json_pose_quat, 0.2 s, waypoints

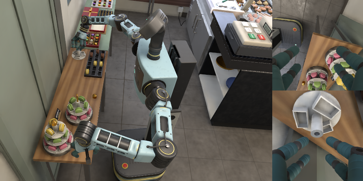R 464 -593 85, 39 36 -85, -69 73 0, 29, tips 19 -23 131, 19 22 131, -19 22 131, -19 -22 131. L 411 372 242, 2 -20 -98, 99 11 0, 63, tips 19 40 131, 19 -40 131, -19 -40 131, -19 40 131. Base. Camera 378 896 1203, -19 -66 -73, -98 16 11
{"right": {"position": [0.464, -0.593, 0.085], "rotation": [0.256, -0.356, 0.893, 0.102], "gripper": 0.029, "thumb": [0.019, -0.023, 0.131], "index": [0.019, 0.022, 0.131], "middle": [-0.019, 0.022, 0.131], "ring": [-0.019, -0.022, 0.131]}, "left": {"position": [0.411, 0.372, 0.242], "rotation": [0.078, 0.662, 0.742, -0.068], "gripper": 0.063, "thumb": [0.019, 0.040, 0.131], "index": [0.019, -0.040, 0.131], "middle": [-0.019, -0.040, 0.131], "ring": [-0.019, 0.040, 0.131]}, "base": [0.000, 0.000, 0.000]}

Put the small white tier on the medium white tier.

{"right": {"position": [0.465, -0.592, 0.062], "gripper": 0.031, "thumb": [0.019, -0.024, 0.131], "index": [0.019, 0.024, 0.131], "middle": [-0.019, 0.024, 0.131], "ring": [-0.019, -0.024, 0.131]}, "left": {"position": [0.411, 0.372, 0.241]}}
